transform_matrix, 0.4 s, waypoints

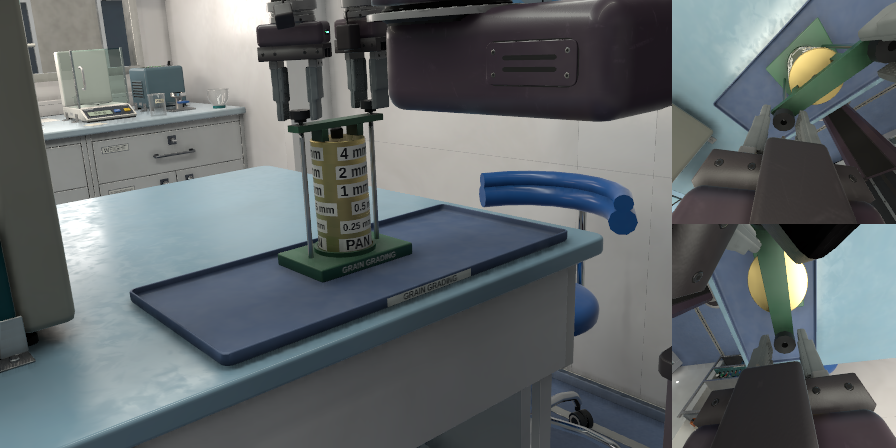R 476 -72 250, -1 0 -100, 100 3 -1, 38. L 478 58 247, 1 -1 -100, -79 -62 0, 38. Base. Camera -346 617 351, 77 -57 -27, -61 -79 -6
right matrix: -0.034 0.999 -0.007 0.476 0.999 0.034 -0.005 -0.072 -0.005 -0.007 -1.000 0.250; gripper: 0.038
left matrix: 0.619 -0.786 0.011 0.478 -0.786 -0.619 -0.006 0.058 0.012 -0.005 -1.000 0.247; gripper: 0.038
base: 0.000 0.000 0.000

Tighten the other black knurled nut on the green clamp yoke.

right matrix: -0.789 0.614 -0.007 0.477 0.614 0.789 -0.004 -0.072 0.003 -0.007 -1.000 0.250
left matrix: 1.000 -0.012 0.004 0.478 -0.012 -1.000 -0.007 0.059 0.004 0.007 -1.000 0.248
